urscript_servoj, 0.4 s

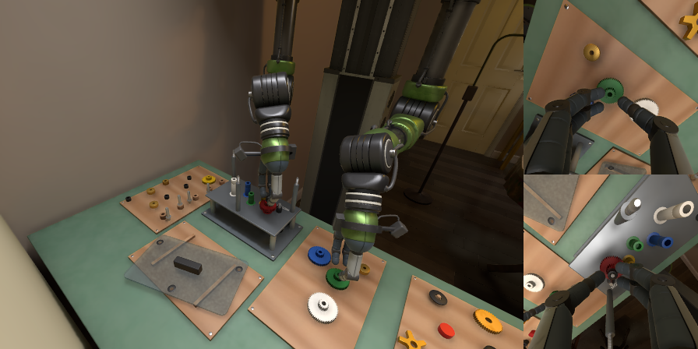R joints -30 3 105 13 -71 160, 466 25 115, 0 -2 -100, -64 -77 2, 15, tips 0 -16 146, 12 15 146, -12 15 147. L joints -4 -6 103 -23 -65 -143, 485 231 48, -1 0 -100, 87 49 -1, 18, tips 0 18 145, 12 -16 146, -12 -16 146. Torso joints 728. Base. Camera 853 271 459, -69 -49 -53, -61 79 6
servoj([-0.5242, 0.0456, 1.8370, 0.2186, -1.2397, 2.7848]) # right
rq_move(225) # right
set_thumb([0.000, -0.016, 0.146]) # right
set_index([0.012, 0.015, 0.146]) # right
set_middle([-0.012, 0.015, 0.147]) # right
servoj([-0.0716, -0.1004, 1.7976, -0.4000, -1.1270, -2.4914]) # left
rq_move(219) # left
set_thumb([0.000, 0.018, 0.145]) # left
set_index([0.012, -0.016, 0.146]) # left
set_middle([-0.012, -0.016, 0.146]) # left
set_torso([0.728])
set_base([0.000, 0.000, 0.0000])

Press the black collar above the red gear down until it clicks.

servoj([-0.5244, 0.0450, 1.8716, 0.2211, -1.2668, 2.7932]) # right
set_thumb([0.000, -0.017, 0.146]) # right
set_middle([-0.012, 0.016, 0.147]) # right
set_index([0.012, -0.017, 0.146]) # left
set_middle([-0.012, -0.017, 0.146]) # left
set_base([0.000, 0.000, -0.0001])
